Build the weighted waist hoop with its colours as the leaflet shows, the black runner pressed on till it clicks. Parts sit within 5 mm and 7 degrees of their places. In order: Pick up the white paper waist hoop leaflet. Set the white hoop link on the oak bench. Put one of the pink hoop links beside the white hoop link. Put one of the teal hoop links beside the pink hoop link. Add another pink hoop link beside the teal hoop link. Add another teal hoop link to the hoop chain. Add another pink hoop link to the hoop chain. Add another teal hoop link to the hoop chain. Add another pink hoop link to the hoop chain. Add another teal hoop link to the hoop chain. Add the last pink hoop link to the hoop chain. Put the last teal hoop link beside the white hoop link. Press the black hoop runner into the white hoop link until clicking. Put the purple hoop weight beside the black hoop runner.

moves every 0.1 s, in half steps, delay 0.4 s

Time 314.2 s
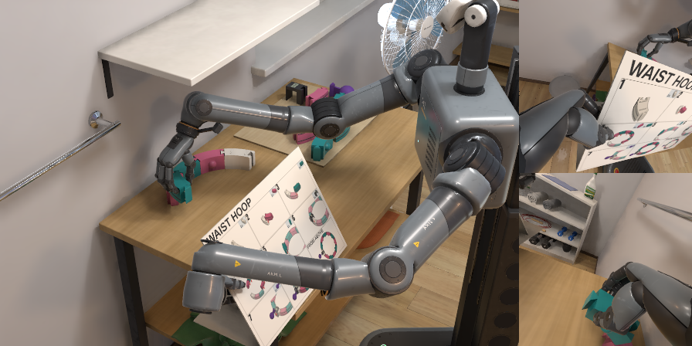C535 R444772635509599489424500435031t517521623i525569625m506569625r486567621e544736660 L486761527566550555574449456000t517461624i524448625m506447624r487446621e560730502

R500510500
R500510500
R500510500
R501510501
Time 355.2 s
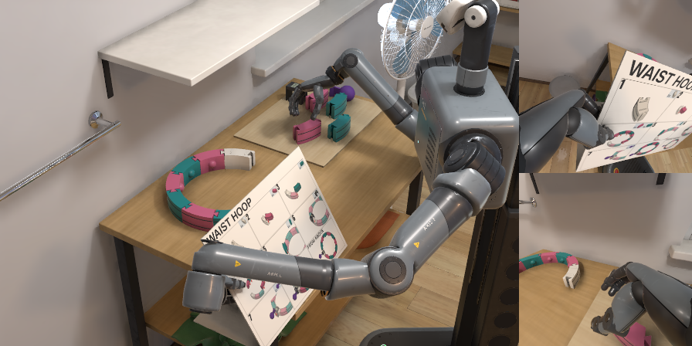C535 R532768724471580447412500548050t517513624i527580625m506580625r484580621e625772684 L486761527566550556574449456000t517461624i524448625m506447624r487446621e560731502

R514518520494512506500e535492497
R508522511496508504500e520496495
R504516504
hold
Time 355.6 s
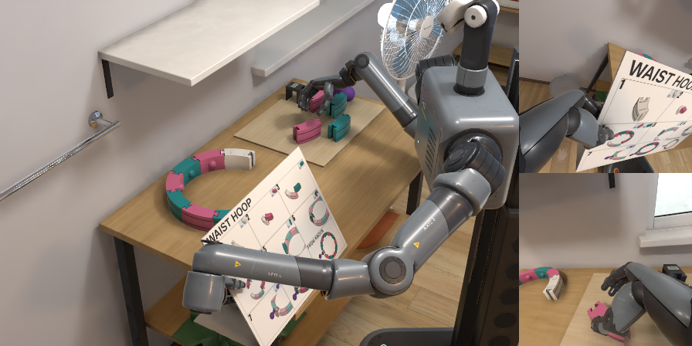C535 R538770735452569446425500567050t517513624i527580625m506580625r484580621e632772680 L486761527566550556574449456000t517461624i524448625m506447624r487446621e560731502

R500500500
hold
hold
hold
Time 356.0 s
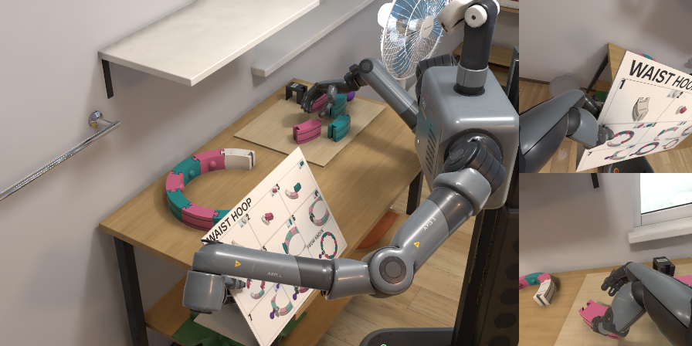C535 R540773738447566447429500570050t517513624i527580625m506580625r484580621e635771679 L486761527566550556574449456000t517461624i524448625m506447624r487446621e560731502

R496506498e506498500
R494514497500502500500e513496502
R497524500e521494502
R500532500e514496497
R500538500e507500493
R500538500e513496496
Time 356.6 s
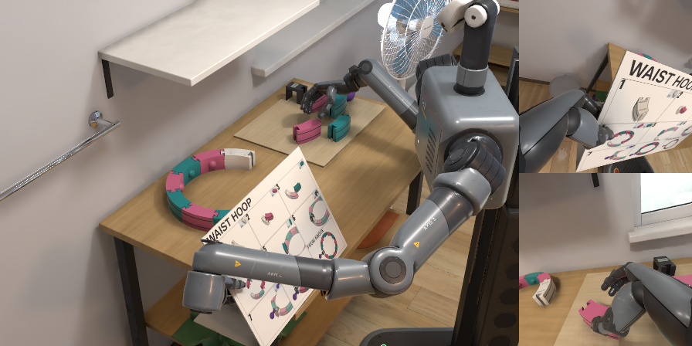C535 R539775737447567447429500571050t517513624i527580625m506580625r484580621e636771679 L486761527566550556574449456000t517461624i524448625m506447624r487446621e560731502

R500534500e518492502
R501524501e514492503
R500518500e508496500
R501512501
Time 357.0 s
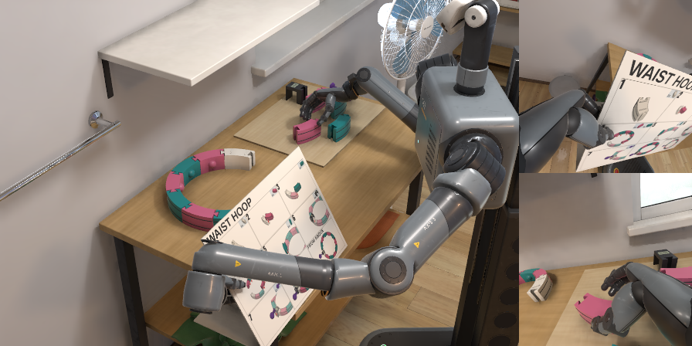C535 R539783737447566447429500571050t517513624i527580625m506580625r484580621e639770678 L486761527566550556574449456000t517461624i524448625m506447624r487446621e560731502

R500506500
hold
Lt507468484r499503499
hold
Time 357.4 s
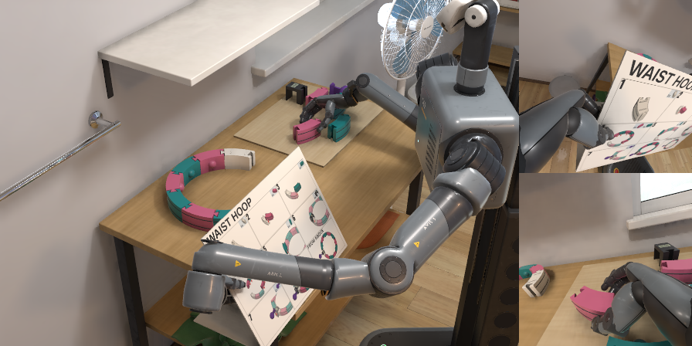C535 R539787737447566447429500571050t517513624i527580625m506580625r484580621e641769679 L486761527566550556574449456000t517461624i524448625m506447624r487446621e560731502

Rt500504500i500497500m500497500r500497500
Rt500506500i500495500m500494500r500495500
Ri500495500
Rt500505500i499494500m500494500r500495500
Rt500504500i499494500m500494500r500495500
Rt500504500i499494500m500494500r500495500
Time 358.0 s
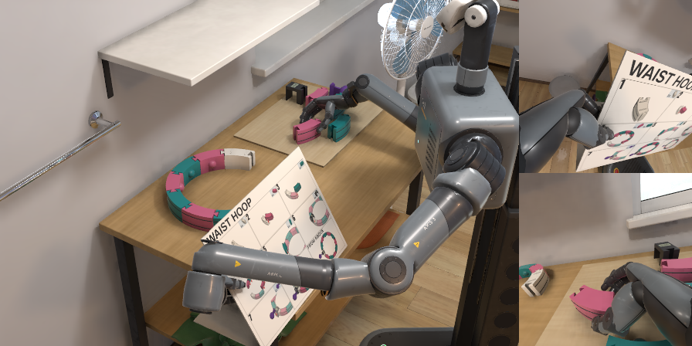C535 R539787737447567447429500571045t517516624i526578625m506577625r485577621e641769679 L486761527566550556574449456000t517461624i524448625m506447624r487446621e560731502

Rt500499500i499493500m500500499r500495500
Rt500507499i500496499m500498499r501493500
Rt502521495i499490497m500494498r500498499
Rt503534490i499485495m500491497r500496499
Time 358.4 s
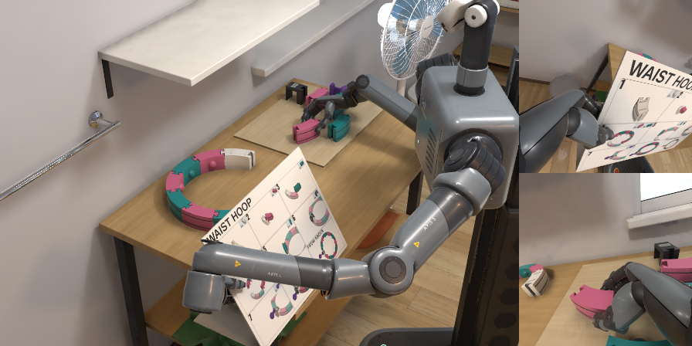C535 R539787737447567447429500571036t517519624i526571625m506571625r485572621e641769679 L486761527566550556574449456000t517461624i524448625m506447624r487446621e560731502

R503496500t503536488i499483494m500491497r500495499
R503478500i498481494m500489497r500495499
R500454500
R497432500r500494498
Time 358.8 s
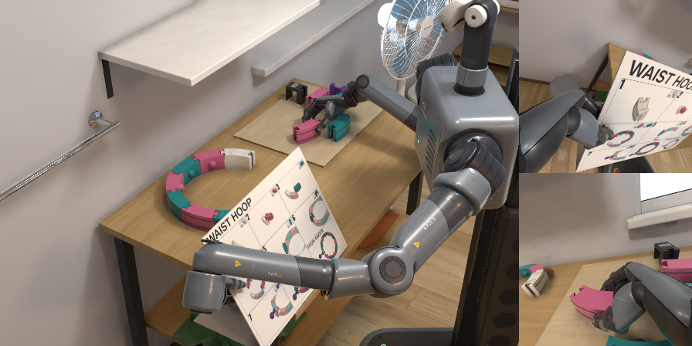C535 R539787737447567447429500571033t517520624i526569625m506570624r485570621e641769679 L486761527566550556574449456000t517461624i524448625m506447624r487446621e560731502

R494420494500498500500m500489496
R471430470500488500500
R446450444500480500500
R434470428500476500500
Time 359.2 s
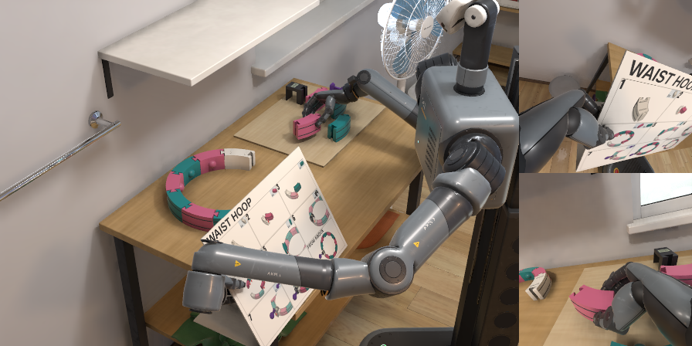C535 R539778737447567447430500571032t517521623i526569625m506570625r485570621e642768681 L486761527566550556574449456000t517461624i524448625m506447624r487446621e560731502

R432482421500476500500
R437488417499476501500
R443488414499478501500
R445492411500480500500
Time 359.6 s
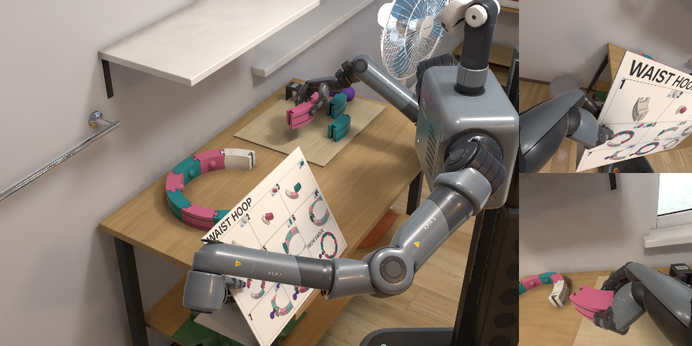C535 R529767726454567441421500561032t517521623i526569625m506570625r485570621e637767687 L486761527566550556574449456000t517461624i524448625m506447624r487446621e560731502

R445496411500484500500
R444498412500488503500e458514491
R440498414500490503500e454516486
R440500414
